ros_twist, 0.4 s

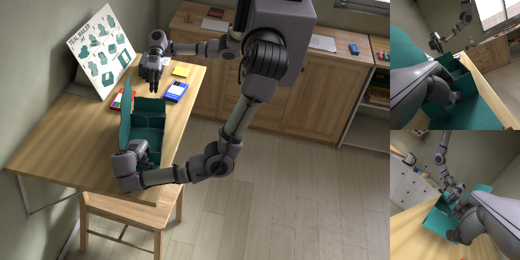R 385 -223 1110, 1 45 -90, 1 90 45, 34, tips 15 22 124, 23 72 126, 5 71 125, -11 40 66, -27 38 60. L 369 102 1022, -22 -36 -90, -2 93 -37, 0, tips 16 -42 123, 21 -55 125, 5 -53 126, -12 -43 55, -28 -40 51. Base. Camera 232 1193 2133, -2 -76 -66, -99 -6 10

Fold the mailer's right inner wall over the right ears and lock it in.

right_twist: {linear: {x: 0.003, y: 0.003, z: -0.032}, angular: {x: 0.01, y: -0.01, z: 0.00}}
right_gripper: {position: 0.034}
right_thumb: {thumb_x: 0.000, thumb_y: 0.000, thumb_z: 0.000}
right_index: {index_x: 0.000, index_y: 0.000, index_z: 0.000}
right_middle: {middle_x: 0.000, middle_y: 0.000, middle_z: 0.000}
right_ring: {ring_x: 0.000, ring_y: 0.000, ring_z: 0.000}
right_little: {little_x: 0.000, little_y: 0.000, little_z: 0.000}
left_twist: {linear: {x: 0.000, y: 0.000, z: -0.005}, angular: {x: 0.01, y: 0.03, z: 0.00}}
left_gripper: {position: 0.001}
left_thumb: {thumb_x: 0.000, thumb_y: 0.000, thumb_z: 0.000}
left_index: {index_x: 0.000, index_y: 0.000, index_z: 0.000}
left_middle: {middle_x: 0.000, middle_y: 0.000, middle_z: 0.000}
left_ring: {ring_x: 0.000, ring_y: 0.000, ring_z: 0.000}
left_little: {little_x: 0.000, little_y: 0.000, little_z: 0.000}
cmd_vel: {linear: {x: 0.000, y: 0.000}, angular: {z: 0.000}}
